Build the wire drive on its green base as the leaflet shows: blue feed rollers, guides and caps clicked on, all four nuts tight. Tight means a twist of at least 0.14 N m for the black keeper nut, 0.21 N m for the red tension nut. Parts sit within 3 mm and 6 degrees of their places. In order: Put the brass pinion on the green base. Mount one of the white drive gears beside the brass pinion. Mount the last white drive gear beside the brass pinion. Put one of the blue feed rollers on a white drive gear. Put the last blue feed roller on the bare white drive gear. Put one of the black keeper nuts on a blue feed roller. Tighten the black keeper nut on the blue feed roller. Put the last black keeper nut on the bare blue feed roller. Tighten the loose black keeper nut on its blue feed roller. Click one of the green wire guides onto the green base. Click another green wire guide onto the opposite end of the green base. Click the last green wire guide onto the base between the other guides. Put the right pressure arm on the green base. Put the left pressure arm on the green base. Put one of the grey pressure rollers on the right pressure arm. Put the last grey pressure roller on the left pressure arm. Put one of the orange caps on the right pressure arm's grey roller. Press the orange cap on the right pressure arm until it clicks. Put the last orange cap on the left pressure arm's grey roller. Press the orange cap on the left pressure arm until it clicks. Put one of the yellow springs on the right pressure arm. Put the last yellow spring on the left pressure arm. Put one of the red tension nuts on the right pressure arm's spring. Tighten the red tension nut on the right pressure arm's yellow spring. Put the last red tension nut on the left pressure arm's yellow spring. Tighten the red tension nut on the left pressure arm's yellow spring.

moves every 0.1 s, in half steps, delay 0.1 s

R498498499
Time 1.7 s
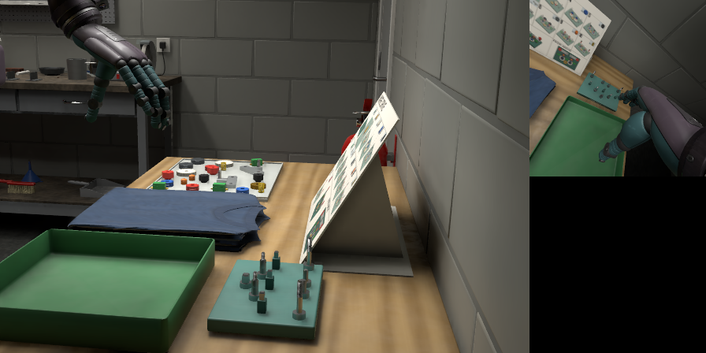C514 R452535489500600500596500472096t515488623i521606624m504606625r487607622l472604602e389406514

B502505504
B505517515
B510533528
B513545538
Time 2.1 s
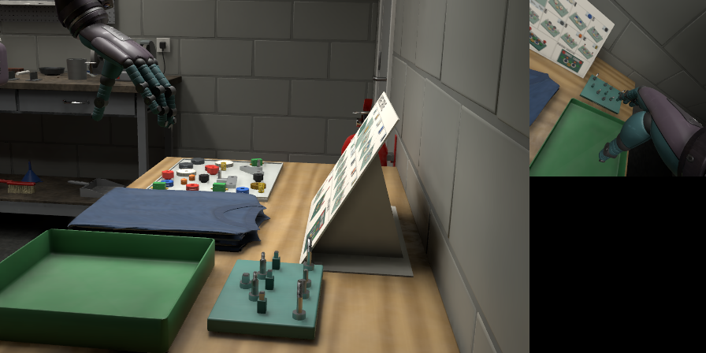C514 R455535495500600500597500474096t515488623i521606624m504606625r487607622l472604602e391406517

R502500510 B515550542
B513546539
B510534529
B505518516
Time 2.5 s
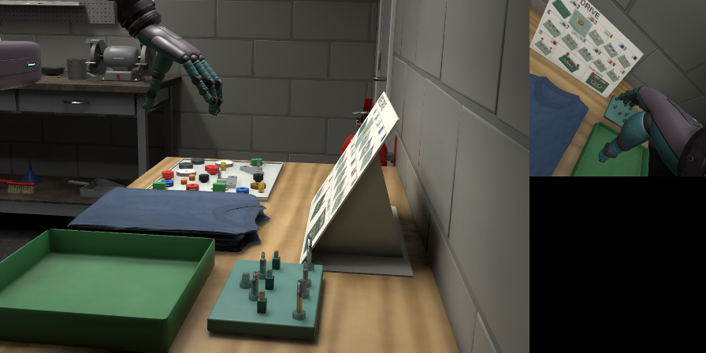C514 R470535528499600499599500486096t515488623i521606624m504606625r487607622l472604602e402406540

hold
hold
hold
hold
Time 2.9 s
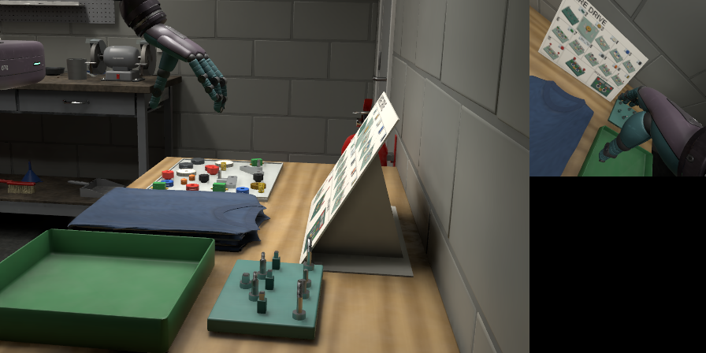C514 R470535531500600500599500487096t515488623i521606624m504606625r487607622l472604602e404406546

hold
hold
hold
hold
hold
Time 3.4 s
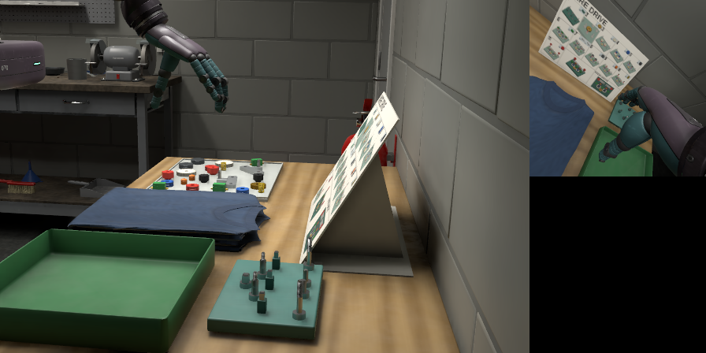C514 R470535532500600500599500487096t515488623i521606624m504606625r487607622l472604602e404406546

Rr500497501
Ri501500500m501500500r500476499l501488505
Ri502500500m502500500r501442481l504457504
Rr502439455l507437481
Ri502500500r503461449l506449456
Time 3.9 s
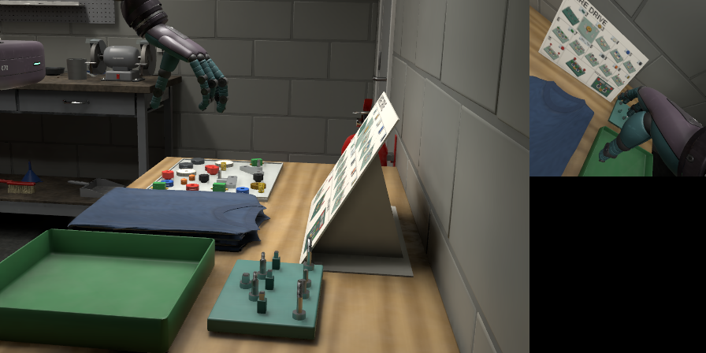C514 R470535532500600500599500487096t515488623i522605624m505606625r487564614l474576609e404406546

Rl503476456
Rl500498475
Rl500501494
R498498499r500500496l500501497
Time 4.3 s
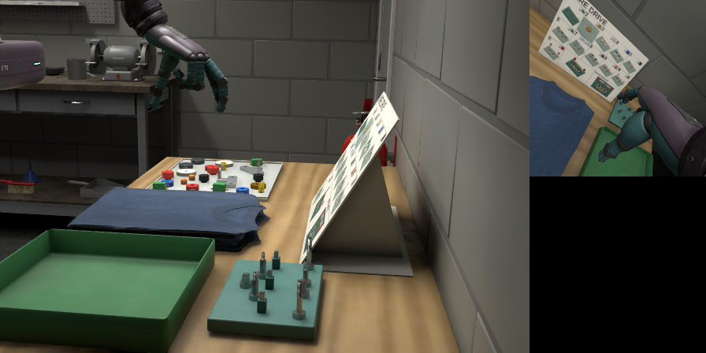C514 R470535532500600500599500487096t515488623i524605624m506606625r490540569l478538562e404406546

R507496503498498499500
R528492517496494498500r500500498l501500498
R554486535494488499500
R582478561490482498500
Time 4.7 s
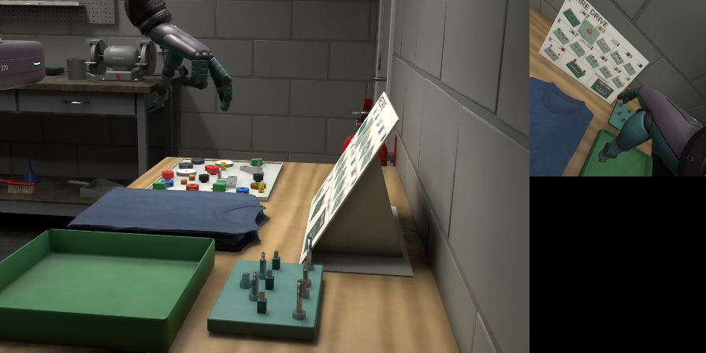C514 R473534533500600499599500489096t515488623i524605624m506606625r490540566l479539560e404406547

R608470592488476497500
R622462629488470497500
R624452669493466497500e532520547
R614444706495460498500e530522555
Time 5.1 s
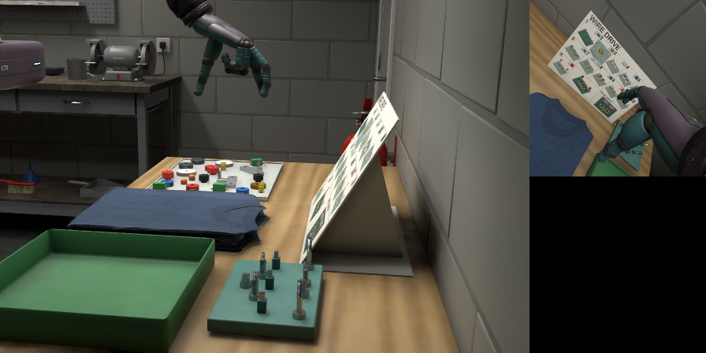C514 R492530549502600492600499504096t515488623i524605624m506606625r490540566l479539560e408408552

R592440740500456500500e528524565
R566438761504454502500e524528570
R534436767507454503500e519528570
R505436759509456504500e512526567
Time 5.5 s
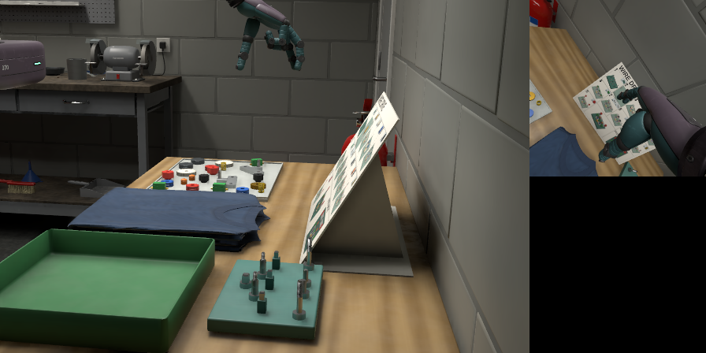C514 R507520590503600492596499528096t515488623i524605624m506606625r490540566l479539560e413412562

R483440735511458505500e508524561
R469448697509462504500e506520551
R467458652509470504500e504516539
R471470599507480503500e502512525
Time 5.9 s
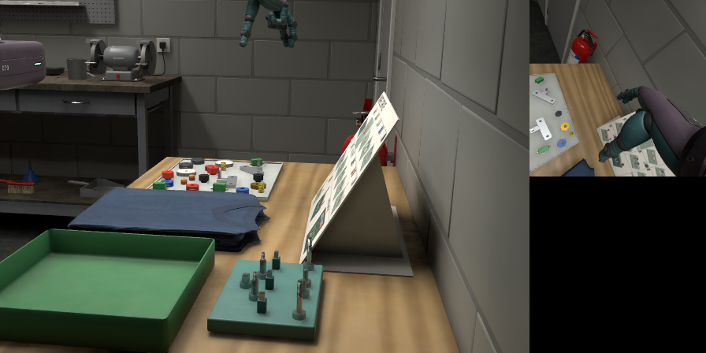C514 R505511629501600497586500550096t515488623i524605624m506606625r490540566l479539560e414416573

R482482551
R492492518502496501500
hold
hold
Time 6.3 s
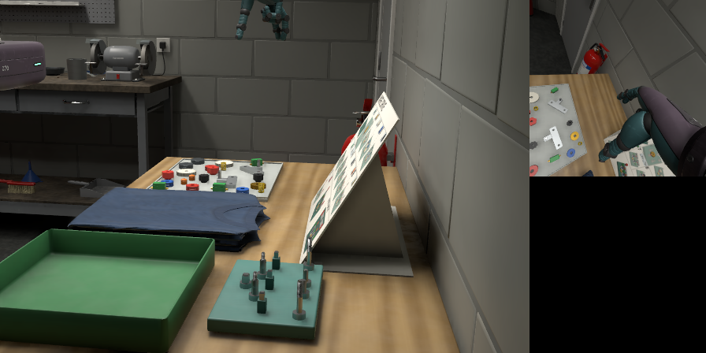C514 R502508638500600500583500556096t515488623i524605624m506606625r490540566l479539560e414417576

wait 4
R495496496
R494496495
hold
hold
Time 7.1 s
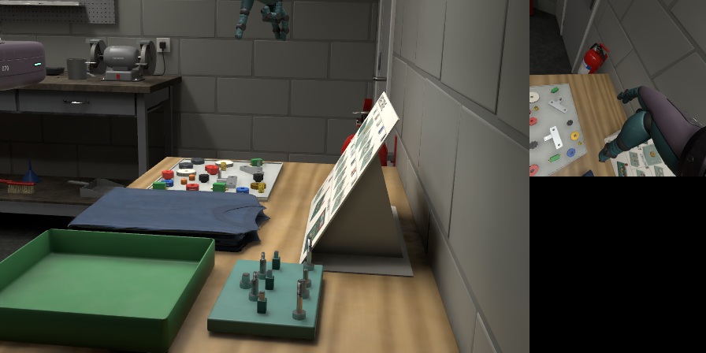C514 R502508638500600500583500556096t515488623i524605624m506606625r490540566l479539560e414417576

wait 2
R497500497
R497506497e502508501
R497516497e502518501
R496526498e502530501
R498536499e502540501
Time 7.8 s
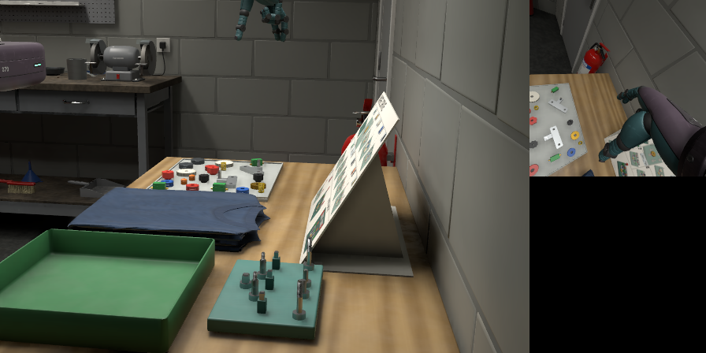C514 R502509638500600500583500556096t515488623i524605624m506606625r490540566l479539560e414418576

R498544499e502548501
R499552497e503554503
R497562497e505558504
R496562498e503558503
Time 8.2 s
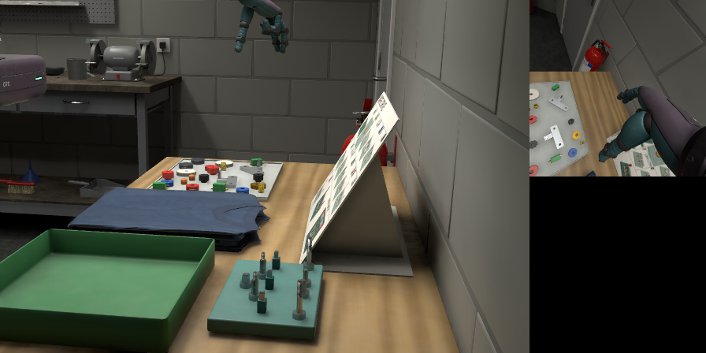C514 R502516638500600500583500556096t515488623i524605624m506606625r490540566l479539560e414425576

R496560498e504558502
R496552498e502556501
R497550497e502556501
R499550497e501556503
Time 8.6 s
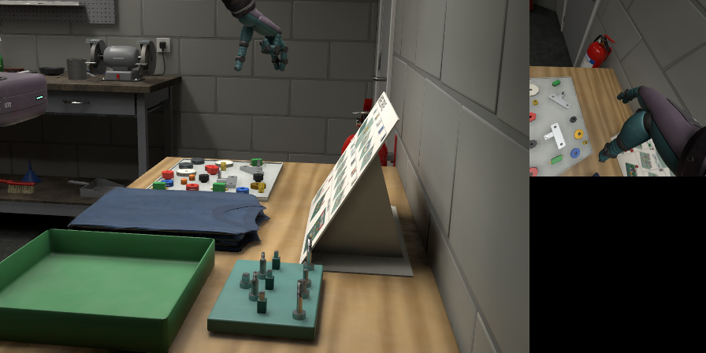C514 R502527638500600500583500556096t515488623i524605624m506606625r490540566l479539560e415435576

R498550499e501556503
R498552499e501556503
R496554498e502556501
R496552498e502556501
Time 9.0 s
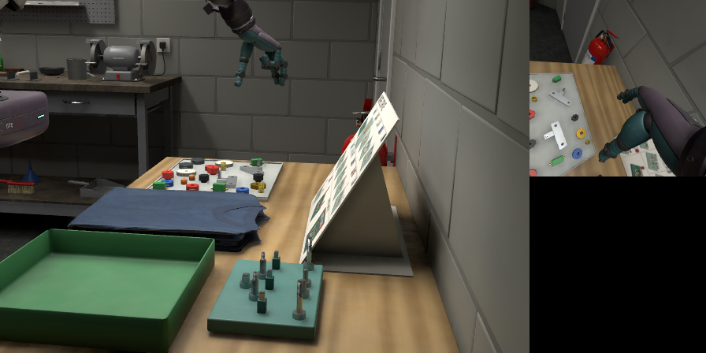C514 R502536638500600500583500556096t515488623i524605624m506606625r490540566l479539560e415444576

R497552497e502556501
R499550497e501556503
R499552497e501556503
R498552499e501556503
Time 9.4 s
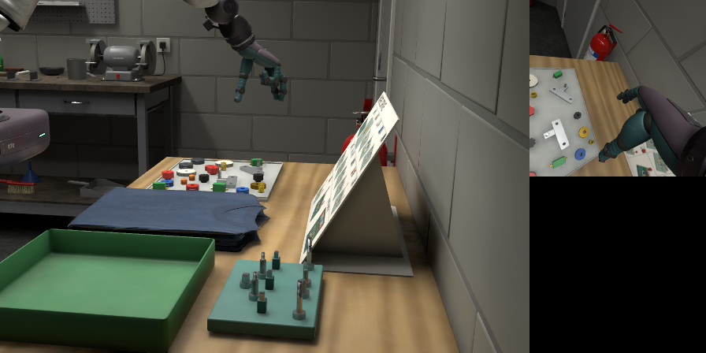C514 R502545638500600500583500556096t515488623i524605624m506606625r490540566l479539560e415453576

R496550498e500554500
R496550498e502554501
R496548498e500552500
R497552497e501554503
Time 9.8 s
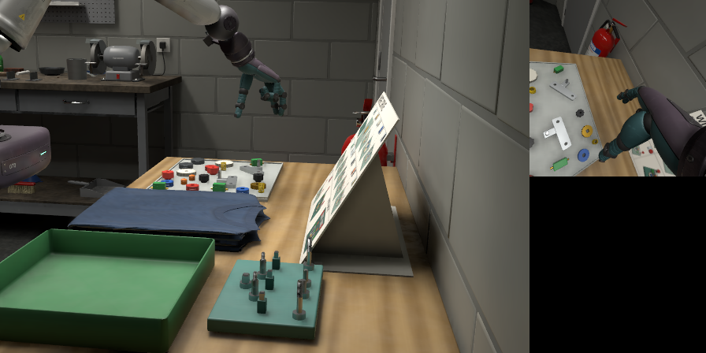C514 R502554638500600500583500556096t515488623i524605624m506606625r490540566l479539560e415462576

R499552497e501554503
R498550499e502554501
R498548499e502554501
R498550499e502554501
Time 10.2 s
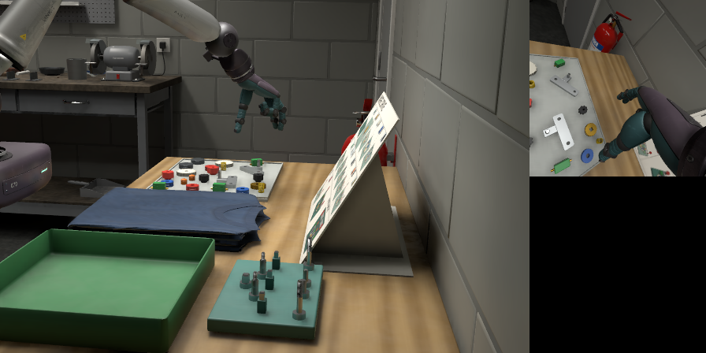C514 R502563638500600500583500556096t515488623i524605624m506606625r490540566l479539560e415471576

R497548497e499554502
R496552498e499554502
R496552498e500554500
R498552499e502554501
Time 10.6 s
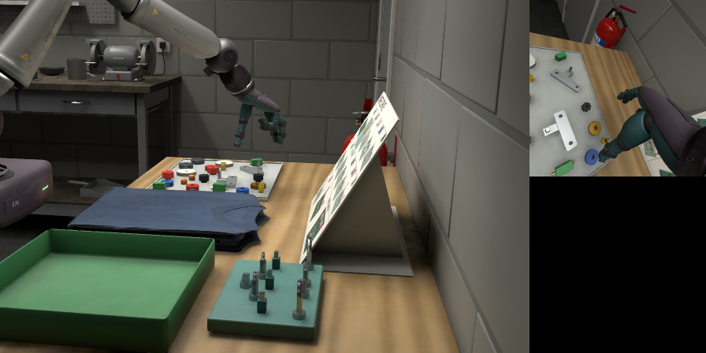C514 R502572638500600500583500556096t515488623i524605624m506606625r490540566l479539560e415480576

R499550497e502554501
R499546497e500552500
R499538497e498550499
R498528499e496542498
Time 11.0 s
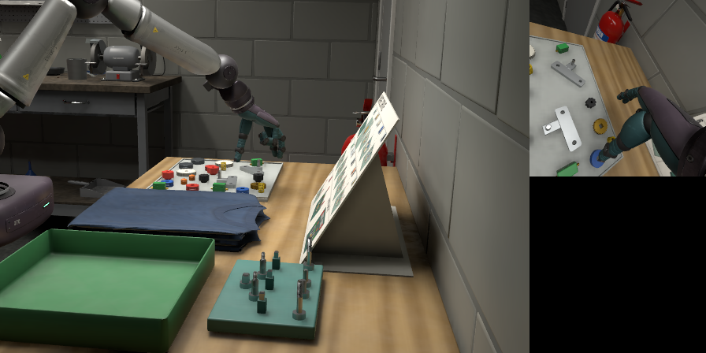C514 R502581638500600500583500556096t515488623i524605624m506606625r490540566l479539560e415489576

R498518499e497528501
hold
hold
hold
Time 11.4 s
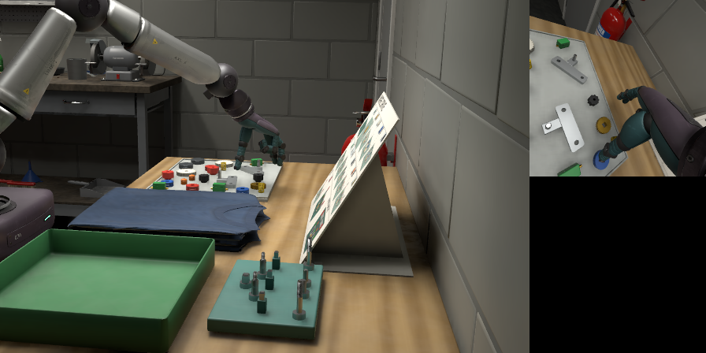C514 R502585638500600500583500556096t515488623i524605624m506606625r490540566l479539560e414494576

R496496498500498500500t500506501i500491501m500493500
R496494498500496500500t500512501i500485501m500488500
R499502497500486500500t500513501i500486501m500488500
R499514497500474500500t500513500i500489500m500488500
R500528496502466501500t500512500i500489500m500488500
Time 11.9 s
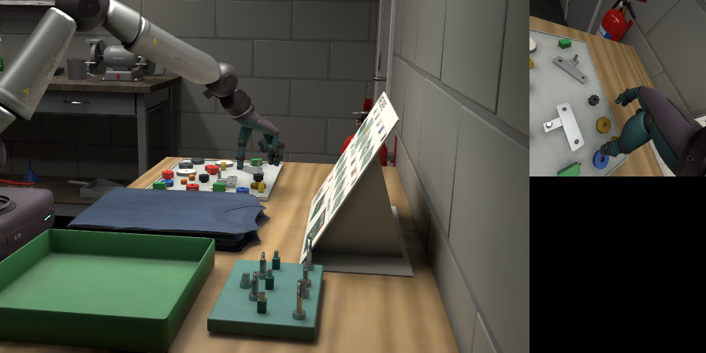C514 R502584638500600500581500558080t515498624i524592626m506596625r490540566l479539560e415494575

R500530496502462501500t500513500i500490500m500488500
R499526497503470499500t500513500i500490500m500488500
R499520497501478498500t500504500i500495500m500495500
R498512499501488498500t500503500i500496500m500495500
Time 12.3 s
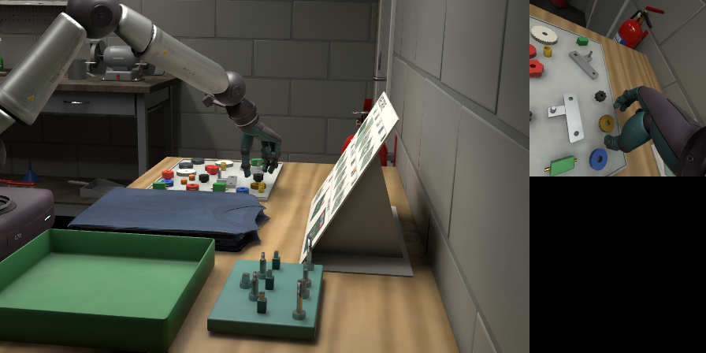C514 R502589638499600500568501573052t515513624i524579626m506581625r490540566l479539560e422498568

R498508499t500498500i500499500m500499500
R498504499t500510499i499494499m500494499r500501498l500501499
Rt500503500i500499500m500498500r500501500
Rt501512499i499494499m500494499r500500499
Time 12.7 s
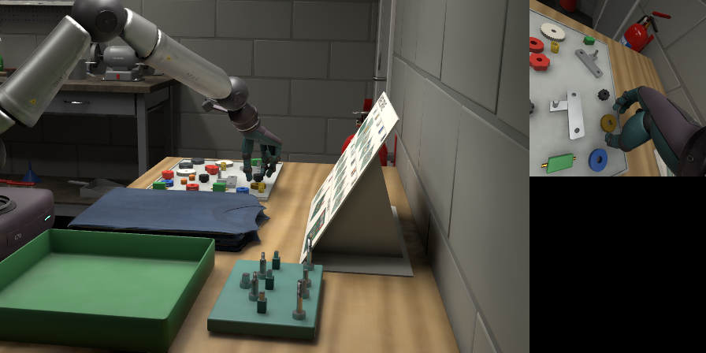C514 R502591638500600500564500577045t515516624i524575626m506577625r490540566l479539560e425499566

Rt500498500i500502500m501501500r500500501
R499498497
hold
R499504497
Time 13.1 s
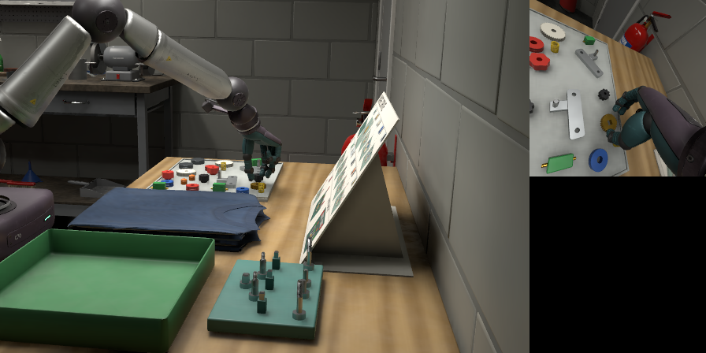C514 R502592638500600500564500577038t515521624i523574625m506575625r490540566l479540559e425499566

R499512497
R499520497
R498524499
R498522499
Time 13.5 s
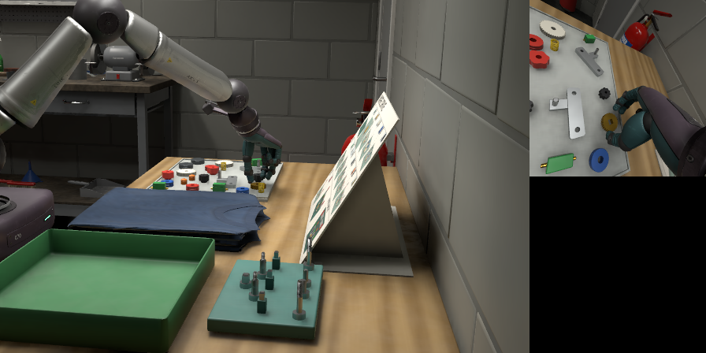C514 R502593638500600500564500577042t515519624i523575625m507576625r490540566l479540559e425500566

R498518499
R498510499
hold
hold
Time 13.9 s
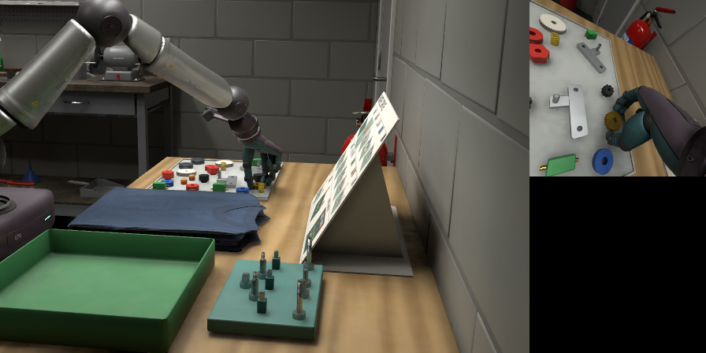C514 R502597638500600500564500577042t515519624i523575625m507576625r490540566l479540559e427501566

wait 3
R498500499i501501500
hold
Rt500499501
hold
hold
Rt500505500i500496500m500496500
hold
Rt500506499i499496500m500496500
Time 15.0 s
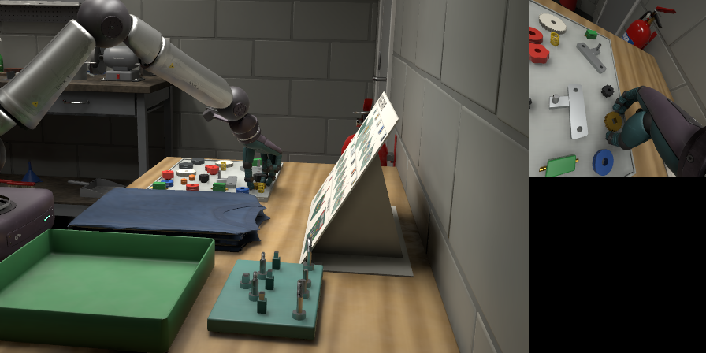C514 R502597638500600500564500577042t515518625i524575625m507575625r490540566l479540559e427501567

Rt500506499i499496500m500496500
Ri500496500m500496500
Rt500499500i500496500m500496500
Rt500503500i500499500m499499500
Rt501509498i499498499m499498499r500500498l500500499
Rt501515497i499496499m499496498r500500497l500500497
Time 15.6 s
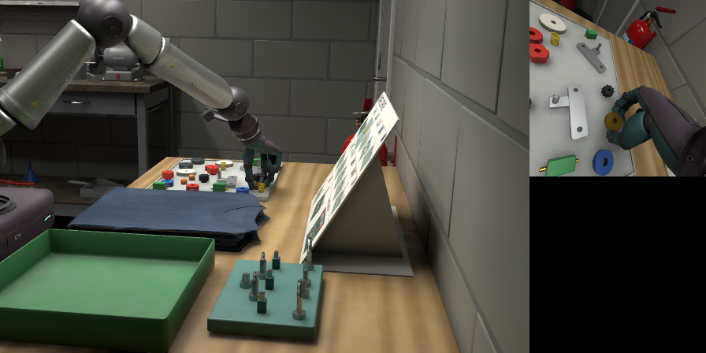C514 R502597638500600500564500577033t515521624i524569625m507569625r490540566l479540559e427501567

Rt502515497i499495499m500495498
R498494499t501514497i499493499m500494498r500500497
R498486499r500500497l501501498
R498472490500506500500t501511498m500495499l501501498
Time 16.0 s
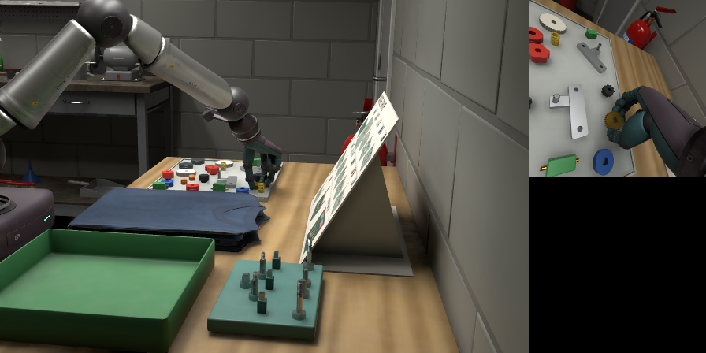C514 R502597638500600500564500577031t515524624i523570625m506569625r490540563l479540556e427501567

R497454477500514500500t500509498i500495499m500496499r500500497l501501498
R496442455500528500500l500500498
R495440428500542500500i500494499r500500497l500500498
R494444401500558500500t501511498m500495499l500500498
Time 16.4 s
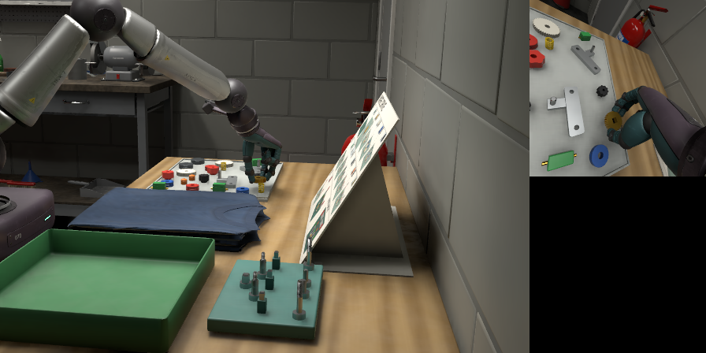C514 R502591635500600500569500572031t515524624i524570625m506569625r491540560l479541554e422497566

R493450379500572500500t501513497i499493498m500494498r499501498
R493458363500582500500l500501499
R494464357500586500500t501514497i499492498m500493498
R493470353500588500500r500501499l500501499
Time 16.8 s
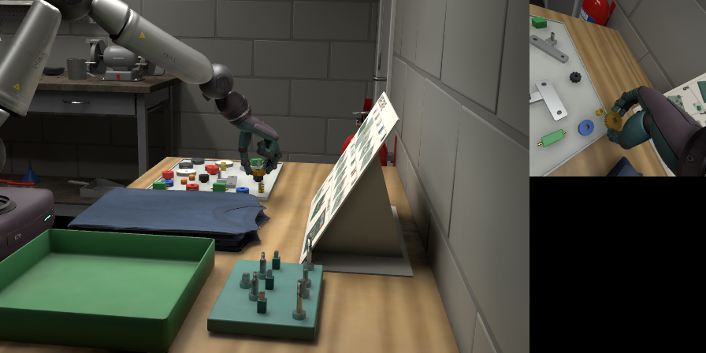C514 R501583616500600500591500541030t514524624i524570625m506569625r490541557l479541552e408488569

R493474353500588500500
R493478353498588499500
R493482354498588499500r500501499
R493484354498588499500
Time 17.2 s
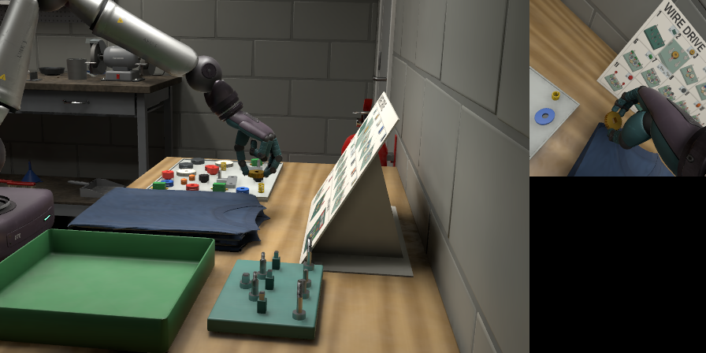C514 R501579592500600501600500491030t514524624i524570625m506569625r490542557l478542551e397485575

R493488354497588501500
R493490354497588501500
R493492354497586501500
R493494354497586501500
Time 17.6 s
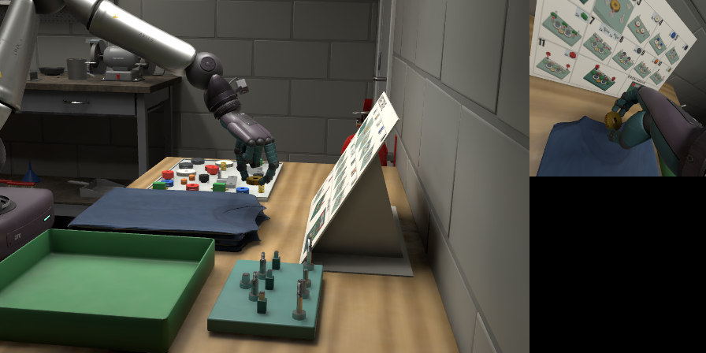C514 R500577568500600501582501443030t514524624i524569625m506569625r490542556l478542551e395487581

R493496354497588501500
R493498354497588501500
R493498354498588499500
R493500354500586500500
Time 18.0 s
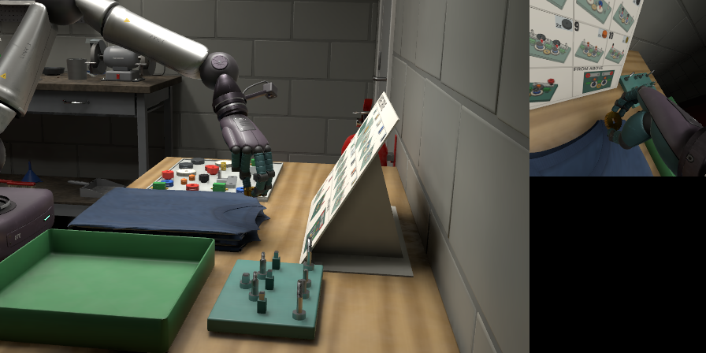C514 R499576543500600500544500410030t514524624i524569625m506569625r490542556l478542551e404492585

R493502354500586500500
R493504354500586500500
R493504354500586500500
R490506355500586500500t502514497i498492498r500501500
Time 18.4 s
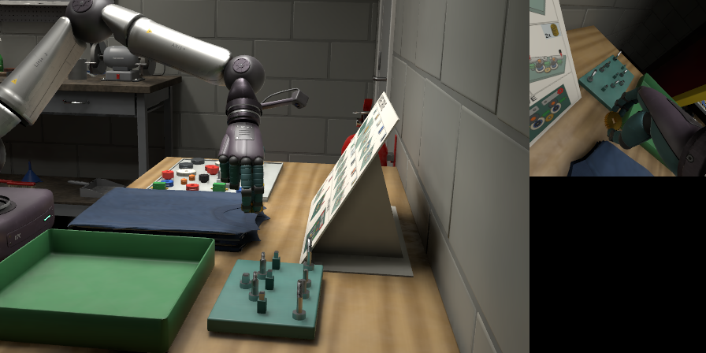C514 R499577519500600500494500400030t514524624i524569625m506569625r490542556l478542551e419501582

R490510355500586500500
R492514361500582500500
R492518370500576500500
R492524389500566500500
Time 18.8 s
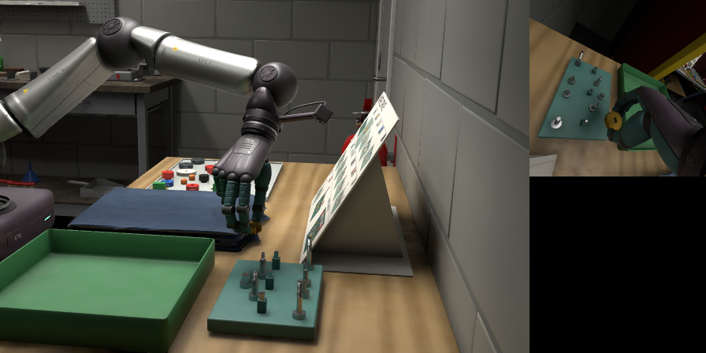C514 R498578495500600500447500415030t515524624i523570625m506569625r490543556l478542551e437513568

R493530413500552500500
R494534440500536500500
R497534468
R497528488
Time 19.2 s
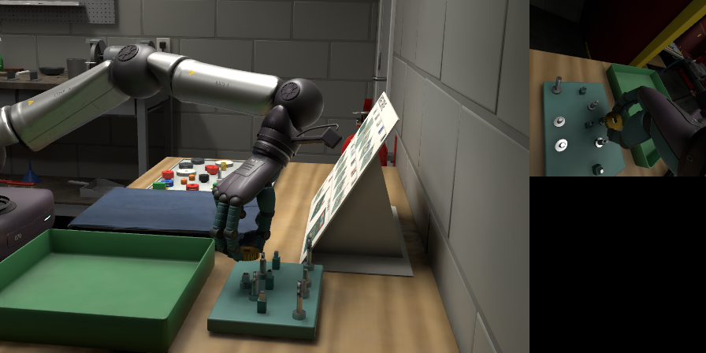C514 R497583479500600499422500438030t515524624i523570625m506569625r490543556l478542551e446524551

R499518497
hold
R497504501
hold
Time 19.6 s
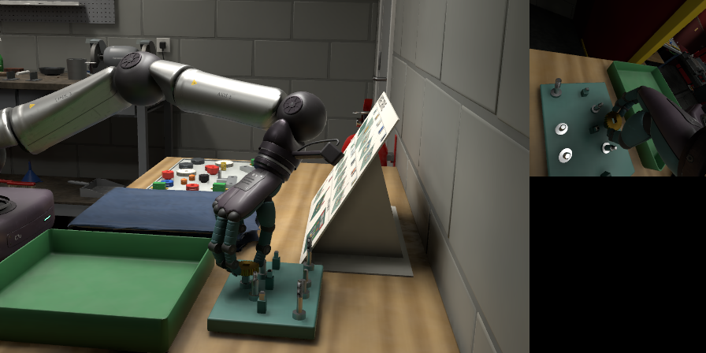C514 R497587477500600500420500440030t515524624i523570625m506569625r490543556l478542551e447526549

hold
hold
R499498502
R499498502500498500500
R499500502
